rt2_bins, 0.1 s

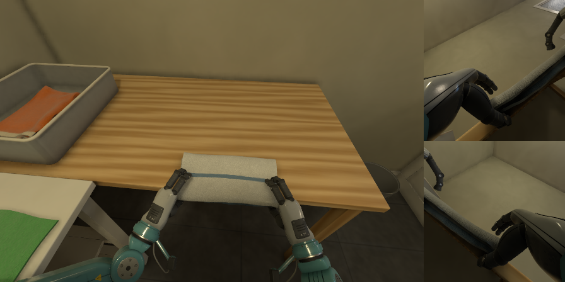R 461 -130 15, 85 30 -42, 40 15 91, 65, tips 15 2 124, 21 84 126, 5 81 125. L 462 115 15, 85 -31 -42, -39 15 -91, 63, tips 16 -3 125, 21 -81 125, 4 -81 125. Base. Head 6 46. Camera 186 8 494, 69 7 -72, 10 -99 0

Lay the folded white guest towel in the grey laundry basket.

0 128 128 129 128 128 128 94 128 128 128 128 127 128 128 127 128 128 128 129 128 128 128 98 128 128 128 128 129 128 128 129 128 128 128 128 128 128
